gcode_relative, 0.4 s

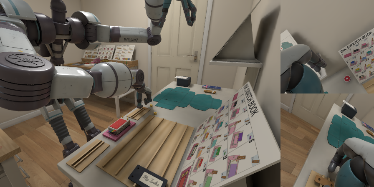R 499 213 24, -1 0 -100, 9 100 0, 18, tips 24 30 134, 26 83 135, 8 54 93. L 660 240 496, 0 0 -100, -100 0 0, 119, tips 22 14 152, 30 -130 154, 6 -130 154. Base. Camera 906 -455 412, -51 78 -36, 84 54 -2

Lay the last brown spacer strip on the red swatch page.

T1 G91 G1 X-0.1 Y-0.3 Z-6.2 A0.0 B0.0 C0.0 S9.8
T1 M100 (thumb) 0.1 3.2 0.1
T1 M100 (index) 1.2 -6.1 0.1
